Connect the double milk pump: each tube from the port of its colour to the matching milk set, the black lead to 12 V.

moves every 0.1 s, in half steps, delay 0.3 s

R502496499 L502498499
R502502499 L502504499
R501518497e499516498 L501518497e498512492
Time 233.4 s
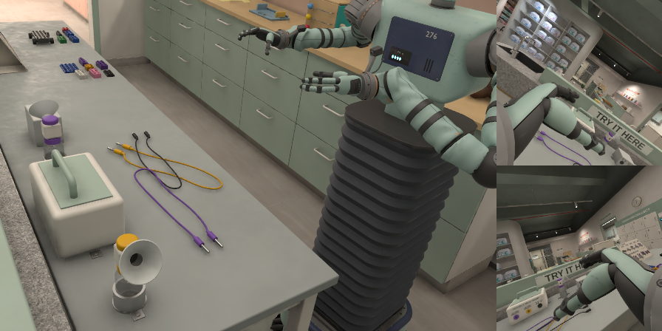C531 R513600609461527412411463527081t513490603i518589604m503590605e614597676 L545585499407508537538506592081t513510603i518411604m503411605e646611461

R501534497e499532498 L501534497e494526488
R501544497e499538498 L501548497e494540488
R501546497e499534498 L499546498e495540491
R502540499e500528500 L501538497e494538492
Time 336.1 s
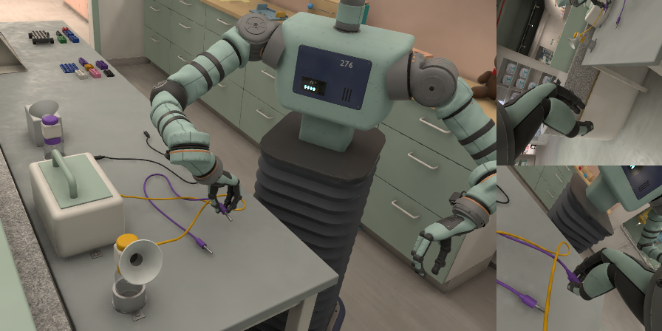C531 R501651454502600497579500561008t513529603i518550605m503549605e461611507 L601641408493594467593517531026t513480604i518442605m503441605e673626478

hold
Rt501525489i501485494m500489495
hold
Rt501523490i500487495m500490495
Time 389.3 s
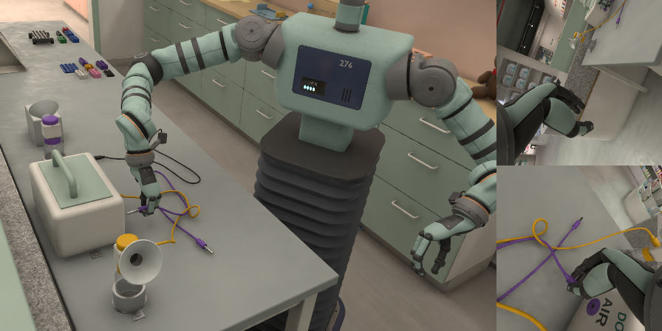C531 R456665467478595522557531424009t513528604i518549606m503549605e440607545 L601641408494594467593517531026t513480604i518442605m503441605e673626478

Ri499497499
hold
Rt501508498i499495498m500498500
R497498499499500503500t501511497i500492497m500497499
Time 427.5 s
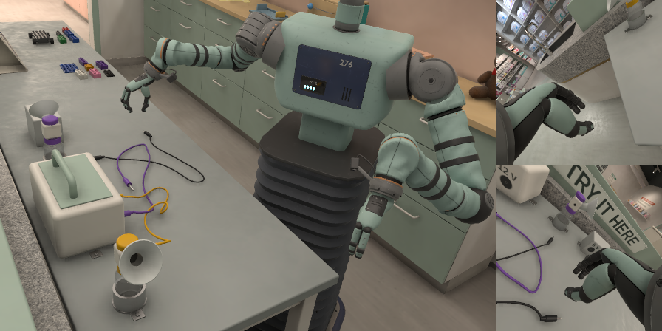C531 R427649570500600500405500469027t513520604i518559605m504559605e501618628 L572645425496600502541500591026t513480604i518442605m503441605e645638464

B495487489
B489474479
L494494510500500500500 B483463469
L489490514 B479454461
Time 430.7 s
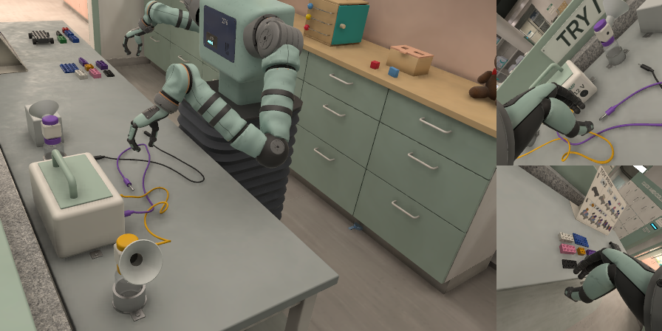C531 R392649705500600500402500521027t513520604i518559605m504559605e485618719 L446645507497600504581500559026t513480604i518442605m503441605e529638505

L480522483
L466532477
L456542471500502500500
L454546467498502501500
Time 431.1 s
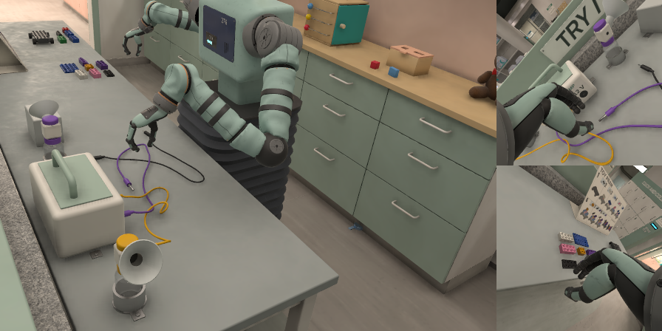C531 R392649705500600500402500521027t513520604i518559605m504559605e485618719 L444647506497600504581500559026t513480604i518442605m503441605e528638505

L458542470
L468532476
L478522484
L489510492
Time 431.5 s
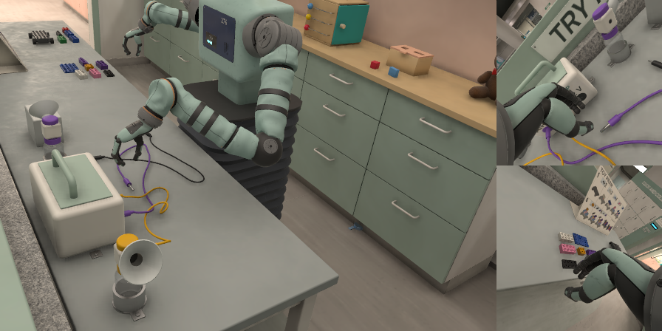C531 R392649705500600500402500521027t513520604i518559605m504559605e485618719 L436655501498600504581499558026t513480604i518442605m503441605e524639506

hold
hold
hold
hold
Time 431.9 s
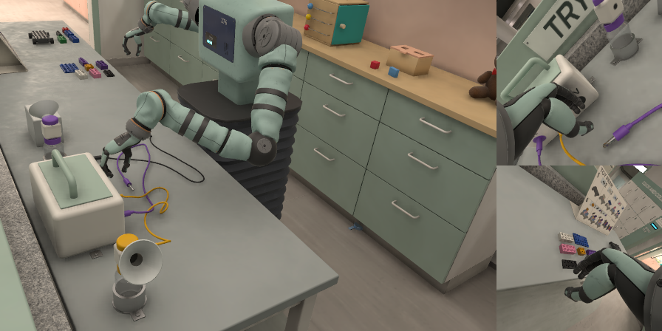C531 R392649705500600500402500521027t513520604i518559605m504559605e485618719 L430661497498600504581500558026t513480604i518442605m503441605e521639506

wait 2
L505510515499502498500
L512522532496500497500
L517530543496500497500
L518536545496500497500
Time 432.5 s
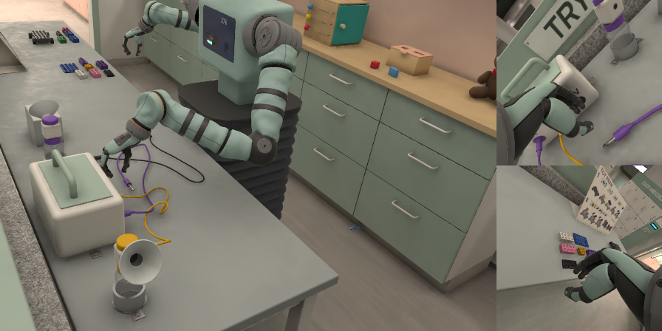C531 R392649705500600500402500521027t513520604i518559605m504559605e485618719 L431662498498600503581500558026t513480604i518442605m503441605e522639507

L512536532
L505532515499500498500
L502530504
L502528499
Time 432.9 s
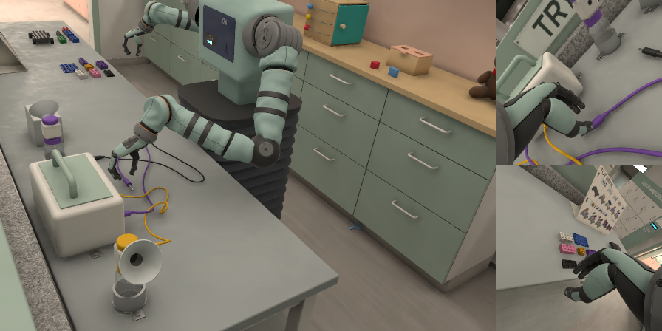C531 R392649705500600500402500521027t513520604i518559605m504559605e485618719 L434669506500600500581500558026t513480604i518442605m503441605e524643511

L502516499
hold
hold
hold
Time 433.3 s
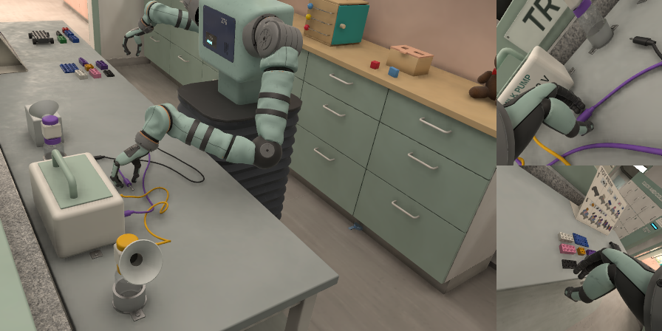C531 R392649705500600500402500521027t513520604i518559605m504559605e485618719 L434675507500600500581500558026t513480604i517442605m503441605e526645513

hold
Lt500501500
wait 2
Lt500496500i500505500m500504500
Li500509500
Li500504500m500505500
Lt500496500i500506500m500505500
Lt500497500i500505499m500504500
Lt500497500i500505500m500504500
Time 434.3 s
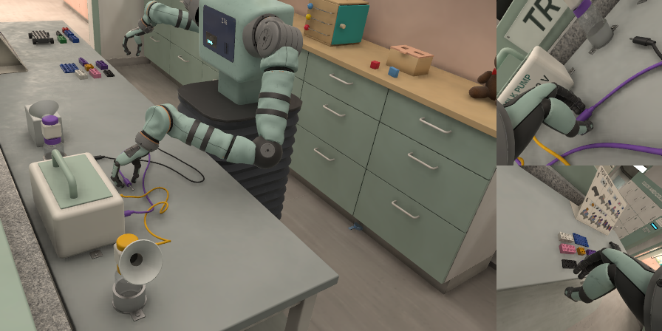C531 R392649705500600500402500521027t513520604i518559605m504559605e485618719 L434675508500600500581500558022t513478604i517443606m503444605e526645513

Lt500497500
Lt501491498i500507498m500503499
Lt503472486i499520490m500509495
Lt506459472i499530482m501515491
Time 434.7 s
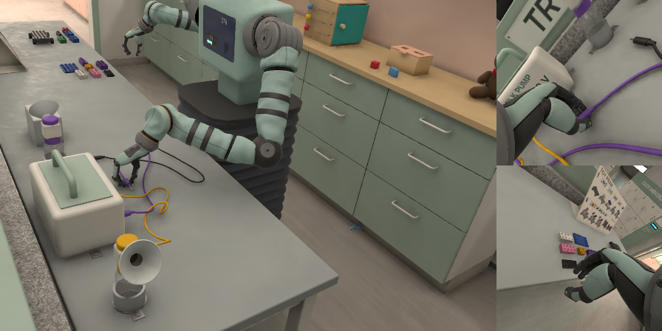C531 R392649705500600500402500521027t513520604i518559605m504559605e485618719 L434675508500600500581500558014t513474604i517448605m504449605e526645513

Lt506462475i499526485m501514492
Lt506462475i499528484m500515492
L502492499t505463476i499527485
L502480499t505466479i499525487m500514493
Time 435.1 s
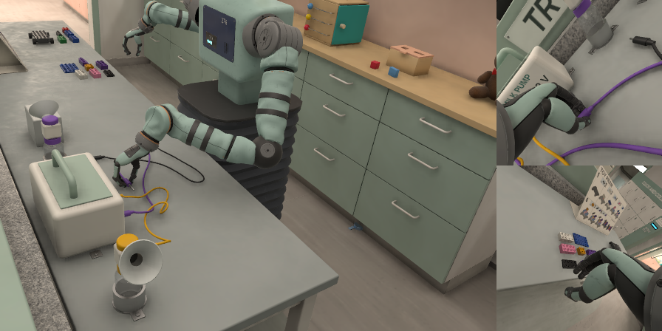C531 R392649705500600500402500521027t513520604i518559605m504559605e485618719 L434676508500600500581500558007t513470603i517450604m505450604e526645513

L500468500t504470483i499522489m504511495
L500462500t502476489i499518493m503508497
L500462500t501481491i500515494m501507497
L502468499t500484493i501513495m500507497
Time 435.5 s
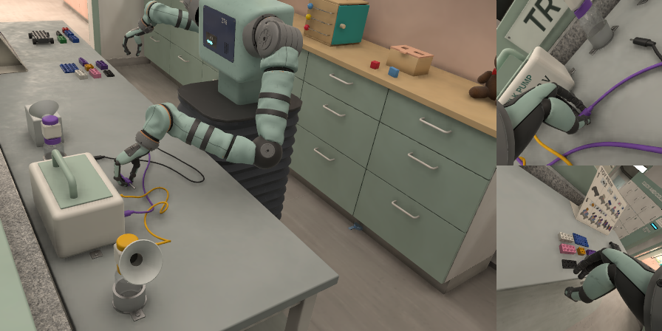C531 R392649705500600500402500521027t513520604i518559605m504559605e485618719 L434674508500600500581500558007t513470603i517450605m500451604e526644513

L502476499t499487495i502512496m501505498
Lt499487496i500511496
Lt500482493i499513494m501507497
Lt501478491i500514494
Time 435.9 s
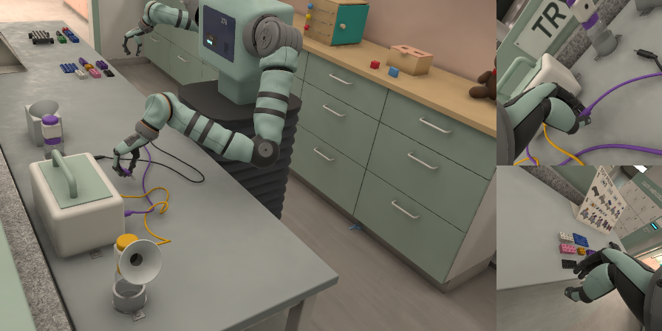C531 R392649705500600500402500521027t513520604i518559605m504559605e485618719 L434666508500600500581500558008t514471603i518450605m503450605e524644512

Lt502477490m500508496
Lt503473487i499517492m500510495
Lt504472486
hold
